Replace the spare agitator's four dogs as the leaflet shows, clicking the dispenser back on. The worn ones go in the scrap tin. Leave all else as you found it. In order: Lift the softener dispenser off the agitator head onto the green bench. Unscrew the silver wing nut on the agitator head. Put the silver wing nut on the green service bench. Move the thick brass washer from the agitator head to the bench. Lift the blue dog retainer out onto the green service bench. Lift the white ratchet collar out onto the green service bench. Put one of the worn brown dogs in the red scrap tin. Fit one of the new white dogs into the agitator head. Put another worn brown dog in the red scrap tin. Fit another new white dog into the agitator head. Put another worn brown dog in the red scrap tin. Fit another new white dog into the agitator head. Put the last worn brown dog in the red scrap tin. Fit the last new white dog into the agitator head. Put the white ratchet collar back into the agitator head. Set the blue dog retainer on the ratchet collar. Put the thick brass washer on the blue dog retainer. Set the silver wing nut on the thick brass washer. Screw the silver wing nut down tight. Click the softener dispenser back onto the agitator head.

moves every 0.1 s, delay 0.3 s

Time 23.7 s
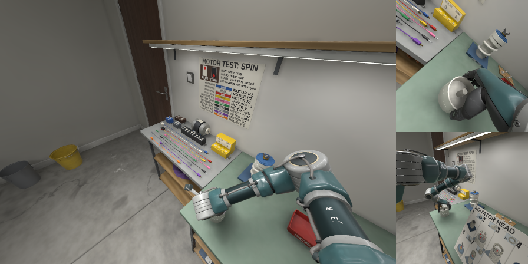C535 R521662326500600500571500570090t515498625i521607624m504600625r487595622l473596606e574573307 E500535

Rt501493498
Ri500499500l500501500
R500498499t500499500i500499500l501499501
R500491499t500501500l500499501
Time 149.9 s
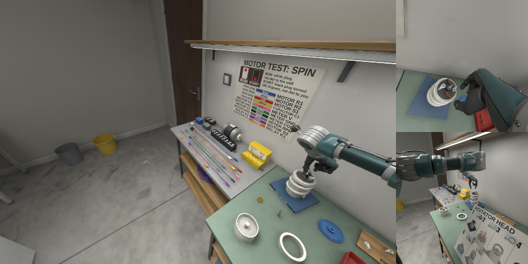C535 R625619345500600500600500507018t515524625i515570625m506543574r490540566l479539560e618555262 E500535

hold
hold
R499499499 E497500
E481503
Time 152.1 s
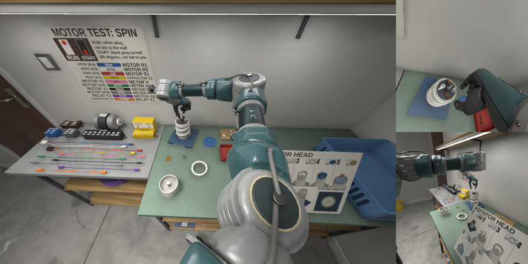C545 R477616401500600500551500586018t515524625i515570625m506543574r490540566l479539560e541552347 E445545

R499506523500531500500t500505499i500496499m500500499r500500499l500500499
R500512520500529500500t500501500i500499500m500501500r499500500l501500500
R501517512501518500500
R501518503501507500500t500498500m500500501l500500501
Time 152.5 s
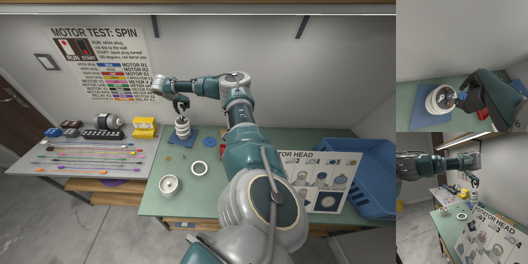C545 R477615409500600500577500564011t515529625i515566625m506543574r490540566l479539560e528552349 E445545

R502511499
Rr501500500e495501500
hold
hold
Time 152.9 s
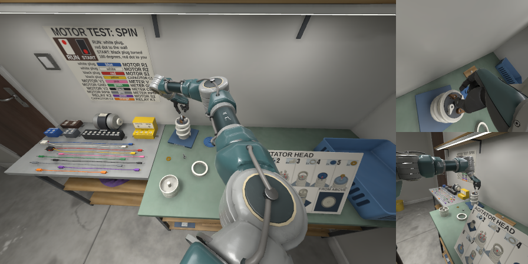C545 R477622415500600499591500541009t515530624i515565625m506544574r490540566l479539560e515557349 E445545

R500499498
hold
hold
hold
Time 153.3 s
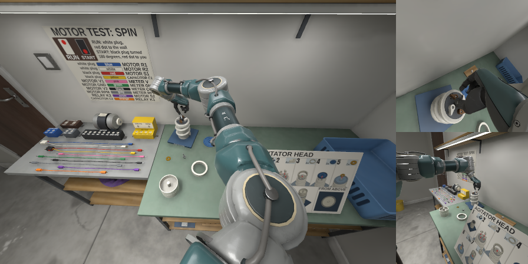C545 R477623415500600500591500541010t515529624i515565625m506543574r490540566l478539560e514556349 E445545

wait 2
R501504498500506500500
R501509499500510500500
R500512499500509500500
R501511499501505500500
R501511498
R501509498
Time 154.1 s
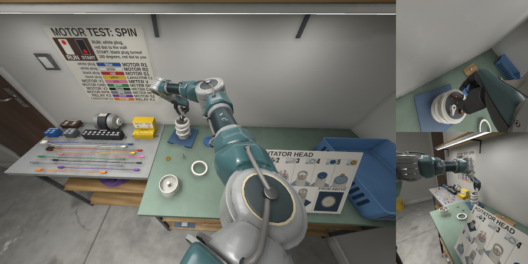C545 R477625415500600500595500532010t515529624i515565625m506543574r491540566l479539560e510559348 E445545

R501505498
hold
R500499497
hold
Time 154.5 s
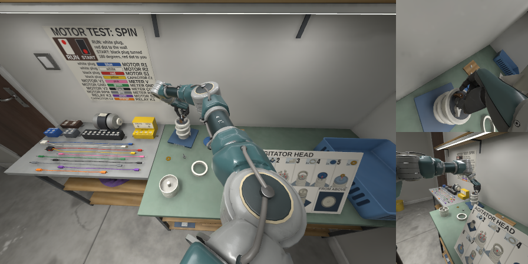C545 R477630416500600500595500530010t515529624i515565625m506543574r491540566l479539560e509561348 E445545

Rt499501500i500497500
Rt499503500i500495500
Ri500495500
Rt499503500i500494500
Rt500503500i501494500
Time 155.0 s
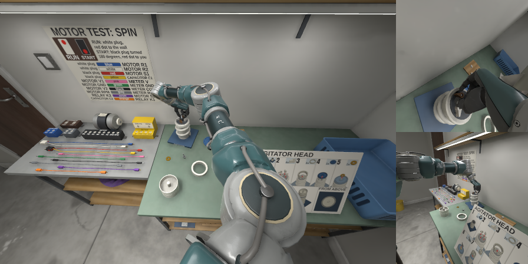C545 R477630415500600500595500530009t516530624i515565626m506543574r491540566l479539560e509561348 E445545

Rt500503500i501496500
Rt500504500i500500499
Rt500502499i500494498m500500499l500500499
Rt501505498i501491497m500500497r500500497l500500497
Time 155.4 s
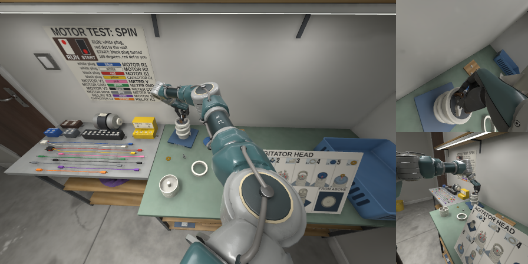C545 R477630415500600500595500530003t515534624i516559626m506543574r491540566l479539560e509561348 E445545

Rl501500497
Rm500500497r500500497
R500499498t501506499i501493498m500500497r500500497l501501498
Rm500500497l500500498
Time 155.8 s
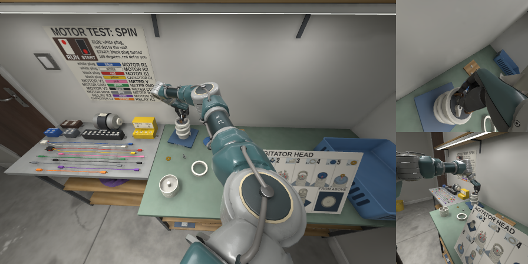C545 R477630415500600500595500530001t515534624i516557626m506543572r491540564l479539558e509561348 E445545

Rm500500497r500500497l500500498
Rm500500497l500500498
R500498498
R500494498m500501498r499501499l500501498
R500490498
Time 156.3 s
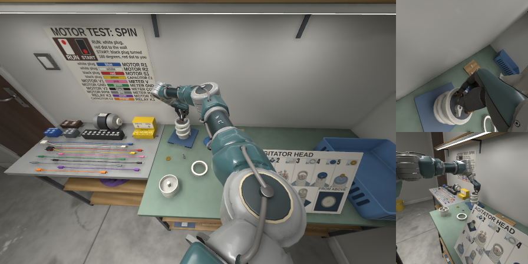C545 R477630416500600500595500530001t515535624i516557626m506544569r491540561l479540555e509561348 E445545

R501485498
R501481497m500500499r500501499
R502476497
R505472496e507486502
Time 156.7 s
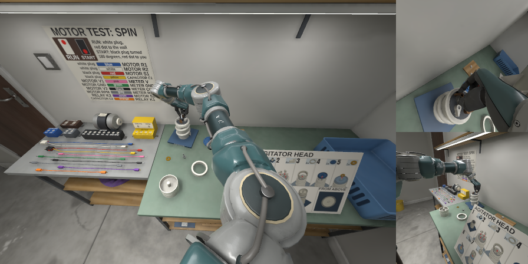C545 R477628415500600500595500530001t515535624i516557626m506545566r490541559l479541553e510560348 E445545

R515470491500499500500e523484502
R528473484e542485501
R541484478500498500500e554492500
R547497475500497500500
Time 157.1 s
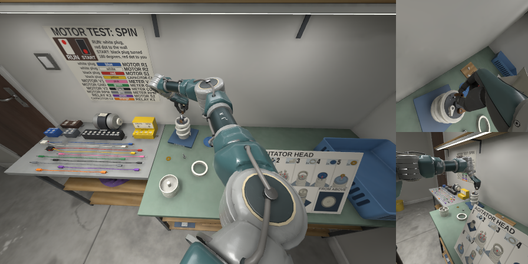C545 R478620415500600500595500530001t515534624i516557626m506545566r490541558l479541553e513556349 E445545

R547511474499497500500
R545520475499497500500
R544524476500497500500
R545525475500497500500
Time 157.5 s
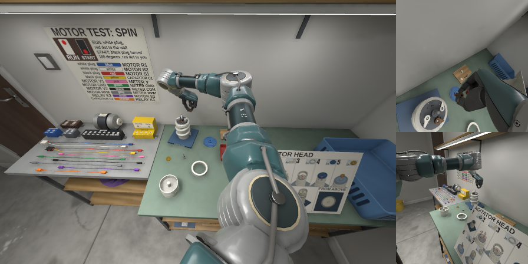C545 R493613407500600501594500533001t515534624i516557626m506545565r490541558l479541553e534552348 E445545

R545524475500497500500t500504499i501495499r500501500
R546525475i501496499m500499501r500500501l500500501
R545525476499498500500m500499502
R545525476499497500500l500500502
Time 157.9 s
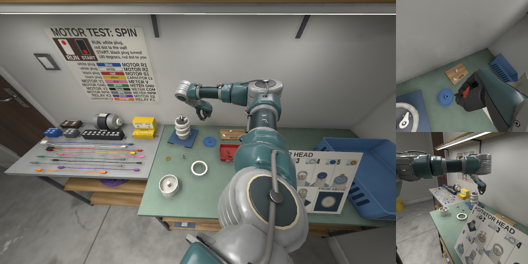C545 R513624396500600501593500538001t515534624i516557626m506545565r490541558l479541553e560556340 E445545

R545525475500496500500
R545525475500497499500e533502472
R545524475500497499500e530502471
R544524476500497500500e528501471
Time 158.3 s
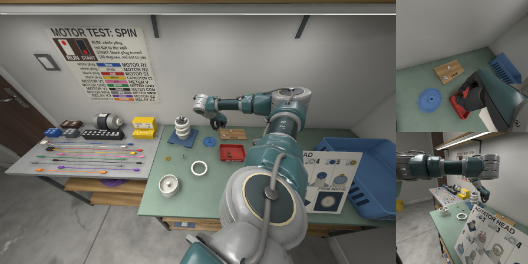C545 R529633387500600500591500540001t515534624i516557626m506544567r490541559l478541554e571557333 E445545

R542526477
R538527480500498500500
R524526487
R510523494
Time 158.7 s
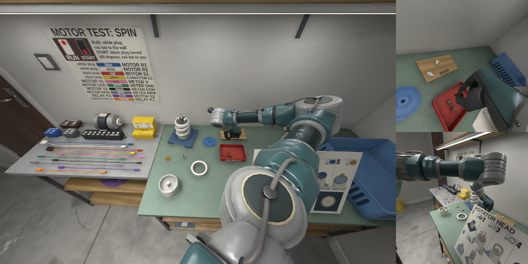C545 R548643377500600500589500545001t515534624i516557626m506544567r490541560l478541555e584558321 E445545

R501514498
hold
hold
hold
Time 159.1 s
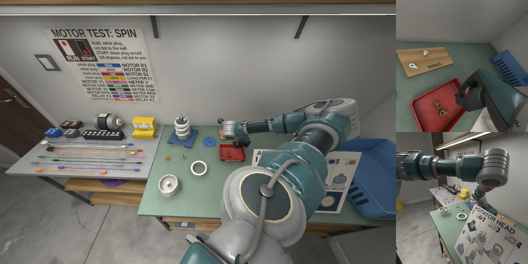C545 R559656372500600500589500546001t515534624i516557626m506544567r490541560l478541555e587557318 E445545

hold
R499500500
R498500501
hold
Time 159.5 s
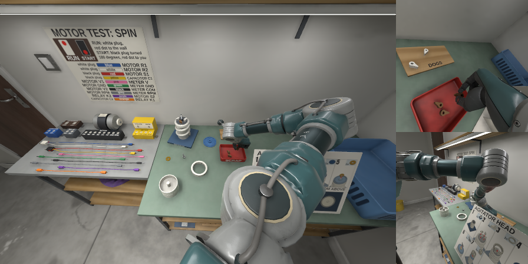C545 R559656372500600500589500546001t515534624i516557626m506544567r490541560l478541555e587557318 E445545

hold
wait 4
R499509500
R499519501
R499524502e482499521
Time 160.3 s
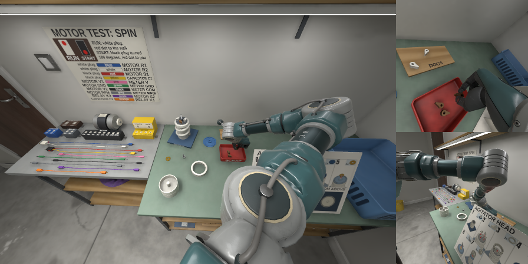C545 R558656372500600500589500546001t515534624i516557626m506544567r490541560l478541555e586557318 E445545

R499523501e480498520
R499518499e484499517
R499512498
R500506498
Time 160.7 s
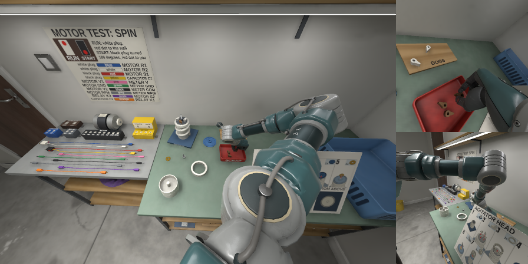C545 R558664373500600500589500546001t515534624i516557626m506544567r490541560l478541555e580557325 E445545

hold
hold
hold
R500499499t501502499i500498499
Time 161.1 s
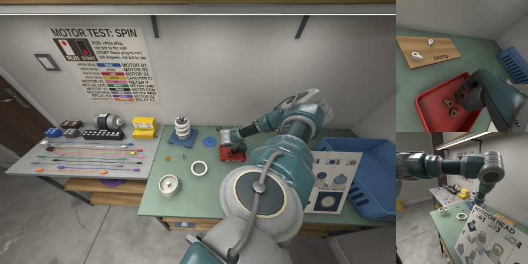C545 R558668373500600500589500546001t515534624i516557626m506544567r490541560l478541555e578557327 E445545

R499498499t501500500i500499500
Rt500499500i500501500
Rt500498500i500502500
Rt500498500i500502500
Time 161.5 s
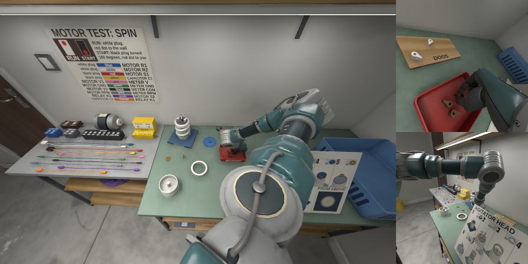C545 R558668373500600500589500546002t515534624i516557626m506544567r490541560l478541555e578557327 E445545

Rt500497500i500503500
Rt500496500i499506500m500500502r500500502l500500502
Rt500498500r500500503
Rm500500502r500500503
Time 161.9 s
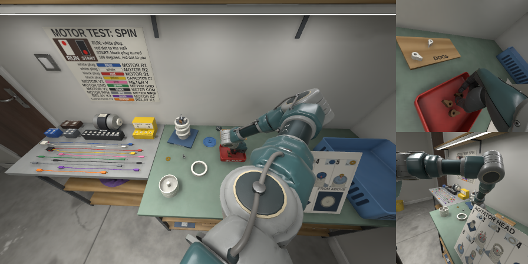C545 R558668373500600500589500546005t515532624i516559626m506544567r490541560l478541555e578557327 E445545

Rm500500502l500500502
R500498499m500500502r500500502
R500488499i500500499m500500502r500500502
R500478499m500500502r500500502
R501469498m500500502l501499501
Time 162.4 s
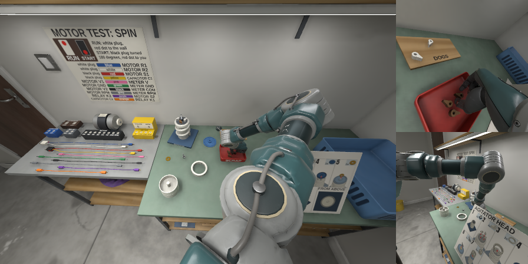C545 R558668373500600500589500546010t515529624i515565626m507544570r490541563l478541557e578557327 E445545

R500467498m500500502r500499501
R500470499r500499501
R500477500l500499501
R500487500
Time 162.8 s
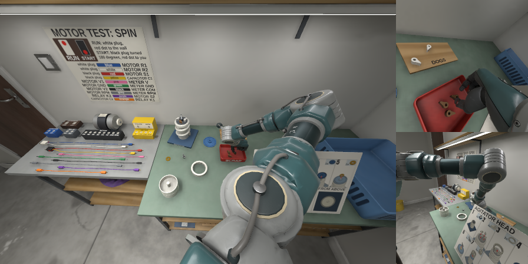C545 R558660372500600500589500546010t515529624i516564625m507544572r490541565l478540558e583555322 E445545

R499495499
hold
hold
hold
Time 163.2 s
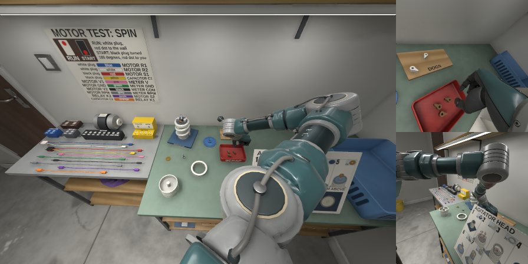C545 R558651373500600500589500546010t515529624i516565625m507544574r490540566l478539560e587553317 E445545

R499500501
R499501506501498501500
R499503514503495502500
R500504522505492502500
R500505530506489502500e493499508
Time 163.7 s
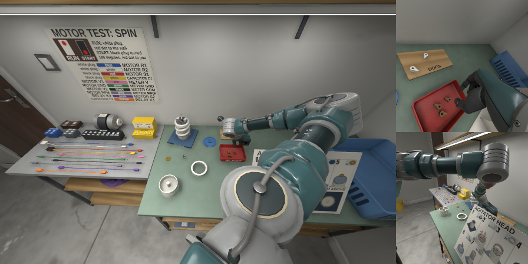C545 R558651373500600500589500546010t515529624i516565625m507544574r490540566l478539560e587553317 E445545

R499505536506487502500e491498510
R499504540507484502500e490499511
R498503543508480502500
R498502544508477501500
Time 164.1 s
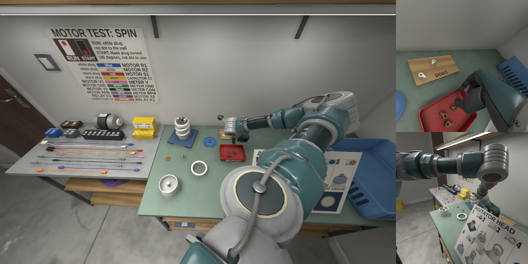C545 R558653382497600506583500555010t515529624i516565625m507544574r490540566l478539560e585553319 E445545

R497501543508475500500
R496500540507473499500
R496499536506471497500
R496499530504469496500
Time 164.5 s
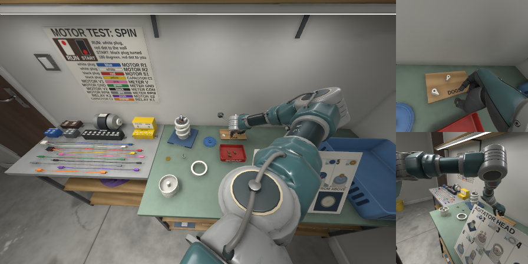C545 R558654403491598515562494578010t515529624i516565625m507544574r490540566l478539560e581553324 E445545

R496500523502469495500
R498501517501469494500
R498502511500470493500
R500502505498472493500
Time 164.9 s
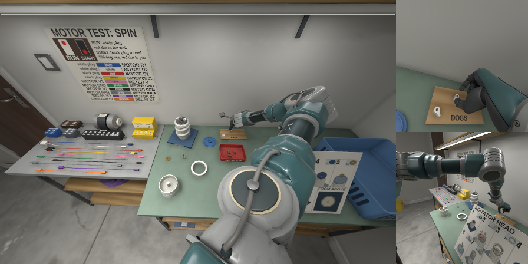C545 R556655417488598516524487596010t515529624i516565625m507544574r490540566l478539560e577555328 E445545

R501501500496475493500
R503501496495478493500
R504501495496481494500
R504500494496484495500
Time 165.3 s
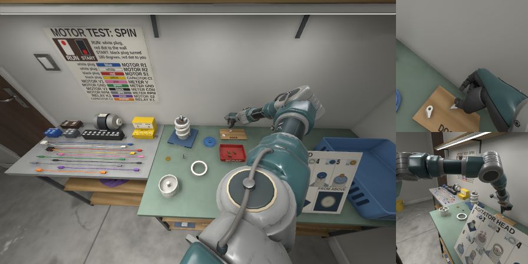C545 R556656421491599511486487598010t515529624i516565625m507544574r490540566l478539560e573557331 E445545

R504500494496487496500
R503499494497491497500
R501499495498495498500
hold
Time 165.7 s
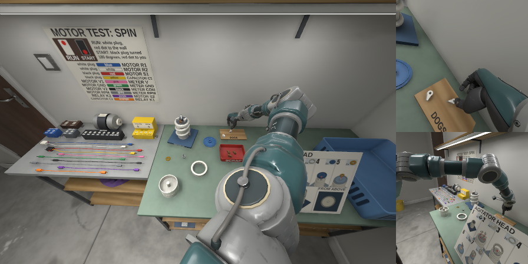C545 R558658420498600502456497590010t515529624i516565625m507544574r490540566l478539560e569559334 E445545

hold
hold
hold
hold
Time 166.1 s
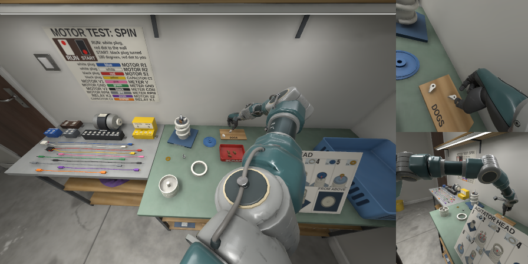C545 R559658418500600500450500587010t515529624i516565625m507544574r490540566l478539560e569559334 E445545

R499498497
hold
R500497498
hold
R499498498
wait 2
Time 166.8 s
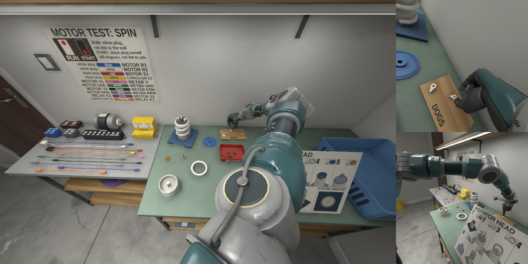C545 R559658418500600500450500587010t515529624i516565625m507544574r490540566l478539560e569559334 E445545

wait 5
R499505497501499500500
R499512497
R498514497
R498513498
R499512498
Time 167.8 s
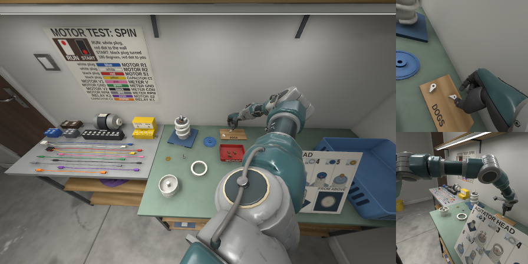C545 R559659418500600500450500586010t515529624i516565625m507544574r490540566l478539560e569559334 E445545

R499510498
R499506498
hold
hold
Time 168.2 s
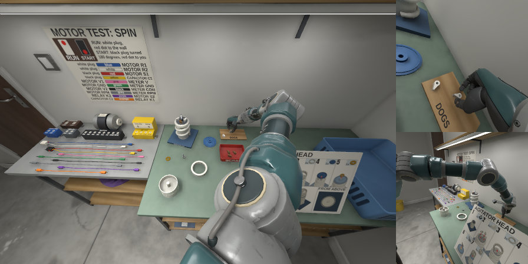C545 R559666418500600500449500586010t515529624i516565625m507544574r490540566l478539560e564564336 E445545

hold
Rt500505500i500497500
hold
Rt500505500i500497500
Rt499505500i500496500
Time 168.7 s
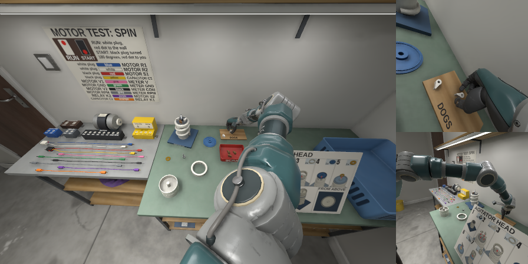C545 R559667418500600500449500586010t515529624i516565625m507544574r490540566l478539560e564564337 E445545

Rt499505500
Rt499505500i500496500
Rt500502499i500499499
Rt501504498i501496499m500500499r500500498l501500498
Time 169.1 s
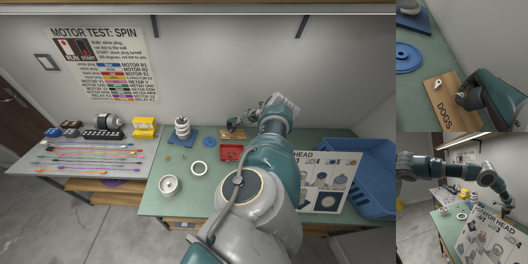C545 R559667418500600500449500586002t515535625i516561625m507544574r490540566l478539560e564564337 E445545

Rm500500497r500500497
Rl501500497
Rm500500497r500500497
Rm500500497r500501498l500501498
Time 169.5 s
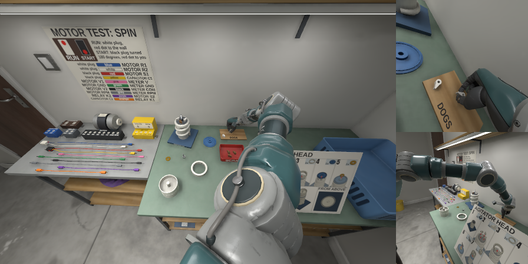C545 R559667418500600500449500586000t515538624i516559625m507544574r490540565l479539559e564564337 E445545

hold
R500496498r500501499l500501499
R500491498
R500486498
R499482498
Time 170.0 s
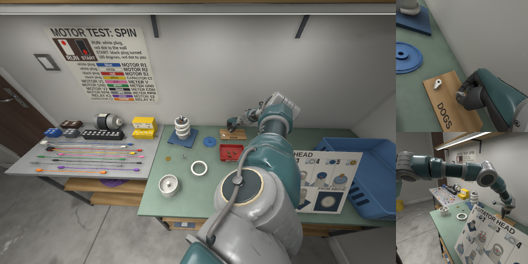C545 R559667418500600500449500586000t515539624i516558625m507544569r490541562l479540556e564564337 E445545

R500479498
R500478498
R500483498
hold
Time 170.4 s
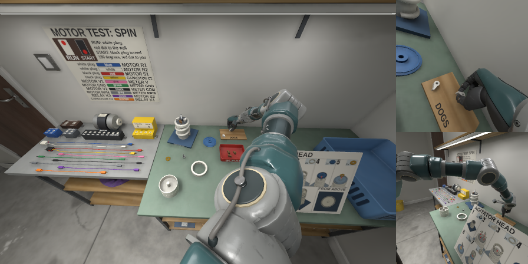C545 R559661418500600501449500586000t515539624i516558625m507544569r490541561l479540555e568560334 E445545

R499497499
hold
hold
R496498495503505502500
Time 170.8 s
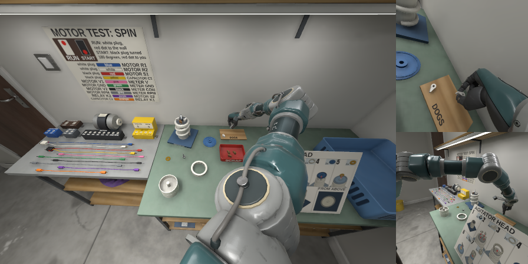C545 R559656418500600501449500586000t515539624i516558625m507544569r490541561l479540555e570558333 E445545

R493498492506511503500i500496499m500500499r499500499l500500499
R491498489508514504500
R491498489507515503500
R489499490505515502500t500504499m500500499r500501499
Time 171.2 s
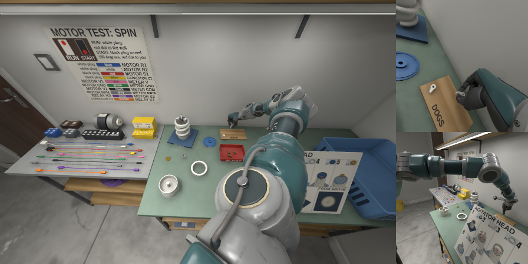C545 R558656418499600502451498587000t515539624i516558625m507544569r490541561l479540555e571557332 E445545

R487499491503515501500
R485499492502516501500t501505499i501495498m500500499r500501499l500500499e502502499
R486498492500517500500m500500499
R485498492499516500500m500500498r500500499
